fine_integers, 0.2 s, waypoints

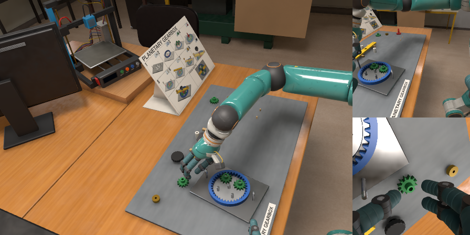R 628 -84 822, 44 11 -89, 66 64 40, 24, tips 0 -21 145, 12 20 147, -12 20 147. L 374 170 958, -4 -96 -26, -100 5 -5, 126, tips 0 75 145, 12 -74 147, -12 -74 147. Base. Camera 474 504 1575, 22 -73 -65, -97 -20 -12
62840,-8379,82198,11354,25041,4086,2408,0,-2105,14549,1151,2023,14698,-1152,2003,14657,37430,16981,95797,13372,-14637,10785,12610,0,7516,14544,1151,-7409,14653,-1151,-7409,14653,0,0,0

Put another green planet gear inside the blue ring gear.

63242,-8517,81826,11527,25413,3740,2450,0,-2116,14546,1151,2094,14690,-1152,2064,14650,37427,16979,95796,13371,-14633,10784,12610,0,7515,14544,1151,-7410,14652,-1152,-7410,14652,-15,-18,1
